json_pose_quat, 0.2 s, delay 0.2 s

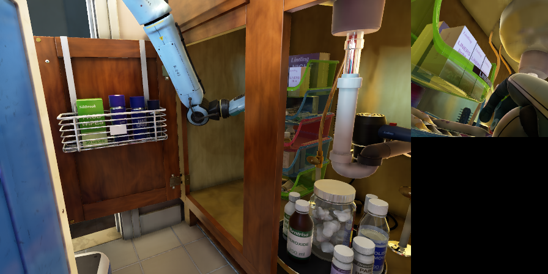R 484 -812 469, -20 -84 -51, -35 -43 83, 15, tips 21 33 128, 21 79 129, 8 52 88, -12 49 77, -25 47 70. Camera -198 -390 584, 94 -24 -24, -25 -97 -3
{"arm": {"position": [0.484, -0.812, 0.469], "rotation": [0.495, 0.844, -0.205, 0.002], "gripper": 0.015, "thumb": [0.021, 0.033, 0.128], "index": [0.021, 0.079, 0.129], "middle": [0.008, 0.052, 0.088], "ring": [-0.012, 0.049, 0.077], "little": [-0.025, 0.047, 0.070]}}

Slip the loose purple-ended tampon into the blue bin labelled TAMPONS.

{"arm": {"position": [0.478, -0.794, 0.472], "rotation": [0.442, 0.886, -0.135, 0.042], "thumb": [0.020, 0.033, 0.128], "index": [0.020, 0.079, 0.130], "middle": [0.008, 0.051, 0.088], "ring": [-0.012, 0.048, 0.078], "little": [-0.025, 0.046, 0.071]}}
